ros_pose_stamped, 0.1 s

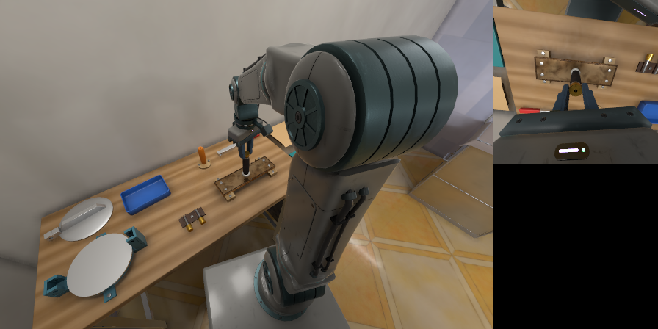R 433 -3 146, -1 0 -100, -48 87 0, 24. Camera -1 127 580, 65 -20 -74, -29 -96 0
pose: {position: {x: 0.4330, y: -0.0026, z: 0.1456}, orientation: {x: 0.250, y: -0.968, z: -0.001, w: 0.003}}
gripper: {position: 0.0244}

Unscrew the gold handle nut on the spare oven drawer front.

pose: {position: {x: 0.4330, y: -0.0025, z: 0.1453}, orientation: {x: 0.485, y: -0.875, z: 0.000, w: 0.003}}
gripper: {position: 0.0000}
